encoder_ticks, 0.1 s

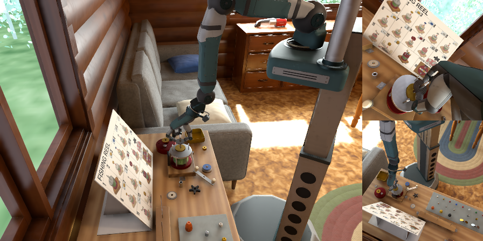R joints -40 72 107 -36 9, 422 334 130, -6 8 -100, 84 54 -1, 20, tips 16 22 107, 17 68 108, 7 45 63. Torso joints 939. Base. Camera -72 1126 839, 44 -72 -54, -86 -51 -1
1590,2870,3264,1641,2156,20,16,22,107,17,68,108,7,45,63,939,0,0,2048

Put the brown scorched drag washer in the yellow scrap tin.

1589,2830,3292,1652,2157,5,17,27,104,19,62,105,7,45,63,939,0,0,2048
